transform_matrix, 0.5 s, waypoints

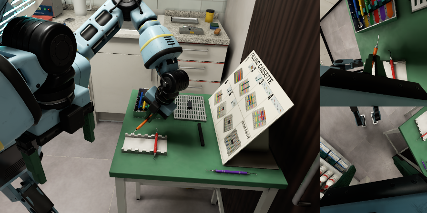R 366 9 294, 0 0 -100, 0 100 0, 110. L 292 442 74, -45 3 -89, 89 -4 -45, 9. Base. Camera 660 -203 629, -37 74 -56, 88 48 5
right matrix: -1.000 0.000 0.000 0.366 0.000 1.000 0.001 0.009 0.000 0.001 -1.000 0.294; gripper: 0.110
left matrix: 0.052 0.890 -0.452 0.292 0.999 -0.042 0.032 0.442 0.010 -0.453 -0.891 0.074; gripper: 0.009
base: 0.000 0.000 0.000

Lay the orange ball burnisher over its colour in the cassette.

right matrix: -1.000 0.000 0.001 0.365 0.000 1.000 0.000 0.009 -0.001 0.000 -1.000 0.294
left matrix: 0.616 0.697 -0.368 0.281 0.788 -0.535 0.305 0.508 0.016 -0.478 -0.878 0.077; gripper: 0.000
